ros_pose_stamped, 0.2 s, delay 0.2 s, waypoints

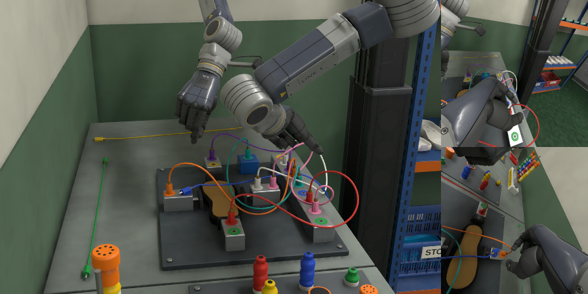R 409 237 179, 20 -5 -98, 40 92 4, 11, tips 15 28 124, 15 65 125, 6 44 74, -9 40 66, -21 39 60. L 195 407 212, -72 -2 -70, 0 100 -2, 11, tips 15 -28 124, 15 -65 126, 6 -44 74, -10 -40 66, -21 -39 59. Base. Camera 505 1318 593, -13 -92 -38, -99 14 0
right_pose: {position: {x: 0.4091, y: 0.2366, z: 0.1786}, orientation: {x: 0.203, y: 0.974, z: -0.002, w: 0.104}}
right_gripper: {position: 0.0113}
right_thumb: {thumb_x: 0.0150, thumb_y: 0.0280, thumb_z: 0.1239}
right_index: {index_x: 0.0153, index_y: 0.0649, index_z: 0.1252}
right_middle: {middle_x: 0.0063, middle_y: 0.0436, middle_z: 0.0743}
right_ring: {ring_x: -0.0095, ring_y: 0.0399, ring_z: 0.0661}
right_little: {little_x: -0.0209, little_y: 0.0388, little_z: 0.0600}
left_pose: {position: {x: 0.1955, y: 0.4071, z: 0.2119}, orientation: {x: -0.002, y: -0.922, z: 0.009, w: 0.388}}
left_gripper: {position: 0.0112}
left_thumb: {thumb_x: 0.0154, thumb_y: -0.0283, thumb_z: 0.1244}
left_index: {index_x: 0.0152, index_y: -0.0650, index_z: 0.1257}
left_middle: {middle_x: 0.0063, middle_y: -0.0439, middle_z: 0.0742}
left_ring: {ring_x: -0.0102, ring_y: -0.0399, ring_z: 0.0659}
left_little: {little_x: -0.0211, little_y: -0.0392, little_z: 0.0595}
base: {forward: 0.0000, left: 0.0000, turn_left: 0.000}

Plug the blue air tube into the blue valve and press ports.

right_pose: {position: {x: 0.4051, y: 0.2381, z: 0.1735}, orientation: {x: 0.080, y: 0.979, z: 0.015, w: 0.188}}
right_gripper: {position: 0.0114}
right_index: {index_x: 0.0152, index_y: 0.0653, index_z: 0.1252}
right_middle: {middle_x: 0.0063, middle_y: 0.0437, middle_z: 0.0744}
right_ring: {ring_x: -0.0095, ring_y: 0.0398, ring_z: 0.0660}
right_little: {little_x: -0.0207, little_y: 0.0387, little_z: 0.0600}
left_pose: {position: {x: 0.1955, y: 0.4074, z: 0.2113}, orientation: {x: -0.002, y: -0.924, z: 0.009, w: 0.383}}
left_gripper: {position: 0.0101}
left_index: {index_x: 0.0150, index_y: -0.0650, index_z: 0.1257}
left_middle: {middle_x: 0.0062, middle_y: -0.0435, middle_z: 0.0739}
left_ring: {ring_x: -0.0102, ring_y: -0.0399, ring_z: 0.0658}
left_little: {little_x: -0.0214, little_y: -0.0393, little_z: 0.0582}
base: {forward: 0.0000, left: 0.0002, turn_left: 0.000}
